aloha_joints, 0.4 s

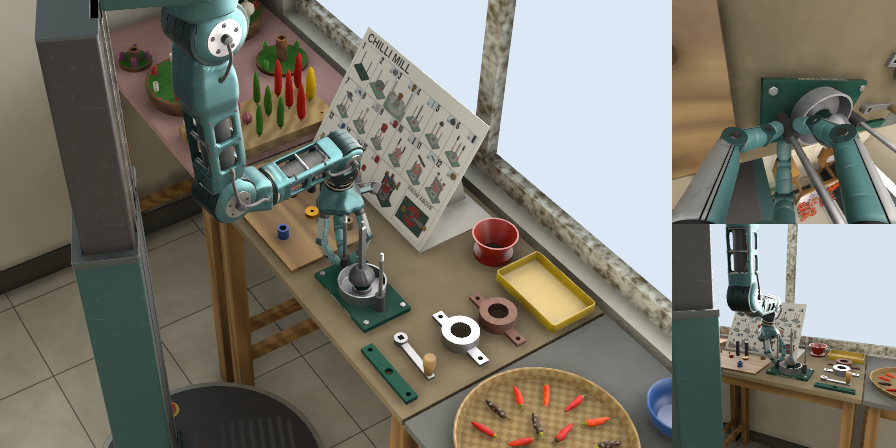R joints -29 -5 93 13 -81 118, 313 97 48, -1 -42 -91, -1 -91 42, 16, tips 0 -10 152, 18 11 152, -16 9 152. Torso joints 778. Base. Camera 38 -1448 1590, 12 72 -68, 99 -17 0
[-0.504, -0.081, 1.627, 0.235, -1.421, 2.064, 0.11, 0.000, -0.010, 0.152, 0.018, 0.011, 0.152, -0.016, 0.009, 0.152, 0.778, 0.000, 0.000, 0.000]

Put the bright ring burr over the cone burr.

[-0.504, -0.081, 1.628, 0.236, -1.421, 2.064, 0.19, 0.000, -0.022, 0.153, 0.021, 0.012, 0.153, -0.019, 0.011, 0.153, 0.778, 0.000, 0.000, 0.000]
